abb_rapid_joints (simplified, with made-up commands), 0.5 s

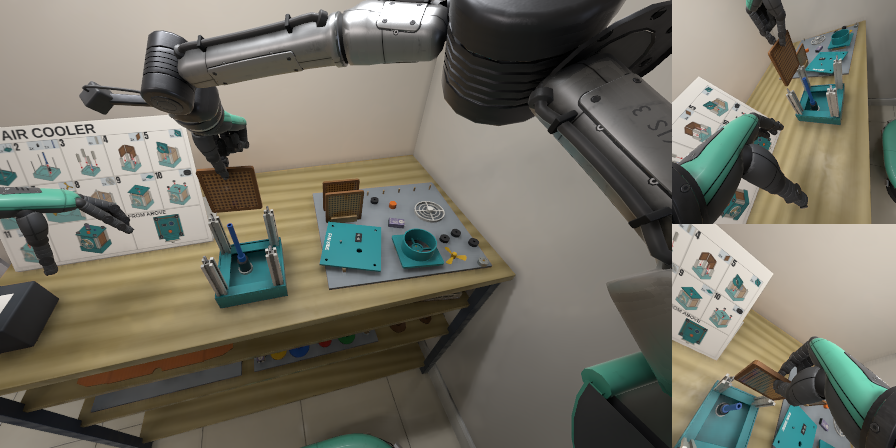R joints 116 1 -112 73 79 -69 82, 576 80 267, 3 -3 -100, 99 -10 3, 0, tips 17 38 124, 18 56 126, 6 45 63, -10 43 56, -22 41 51. L joints 48 63 -35 87 100 -77 -35, 501 322 192, -13 -11 -98, -64 77 0, 96, tips 15 12 123, 21 -106 124, 4 -106 125, -13 -107 122, -28 -104 102. Torso joints 311. Base. Head -14 41. Camera 108 -19 550, 69 -18 -70, -23 -97 1
T_ROB_R: MoveAbsJ [116.2,1.2,-112.1,73.2,79.2,-69.2,81.6], v10, fine, tool0;
T_ROB_R: g_MoveTo 0.0;
T_ROB_R: Set_thumb [16.9,38.3,124.1];
T_ROB_R: Set_index [17.6,55.5,125.5];
T_ROB_R: Set_middle [6.3,45.0,62.6];
T_ROB_R: Set_ring [-10.0,43.1,56.2];
T_ROB_R: Set_little [-21.7,41.4,50.9];
T_ROB_L: MoveAbsJ [48.5,63.0,-34.9,86.6,99.6,-76.9,-35.0], v10, fine, tool0;
T_ROB_L: g_MoveTo 96.0;
T_ROB_L: Set_thumb [15.1,12.0,123.1];
T_ROB_L: Set_index [21.1,-105.7,124.2];
T_ROB_L: Set_middle [4.0,-106.2,125.3];
T_ROB_L: Set_ring [-12.5,-106.9,121.5];
T_ROB_L: Set_little [-28.1,-104.4,102.2];
Set_torso [311.3];
Set_base [0.0,0.0,0.0];
Set_head [-13.6,41.2];

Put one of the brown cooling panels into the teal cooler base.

T_ROB_R: MoveAbsJ [115.0,1.0,-112.8,73.6,77.7,-68.3,82.9], v30, fine, tool0;
T_ROB_R: g_MoveTo 0.5;
T_ROB_R: Set_thumb [19.9,52.4,119.0];
T_ROB_R: Set_index [18.6,41.1,119.8];
T_ROB_R: Set_middle [6.2,45.0,62.5];
T_ROB_R: Set_ring [-10.2,42.6,55.8];
T_ROB_R: Set_little [-21.3,41.4,50.8];
Set_base [0.1,0.0,0.0];
Set_head [-13.5,41.2];
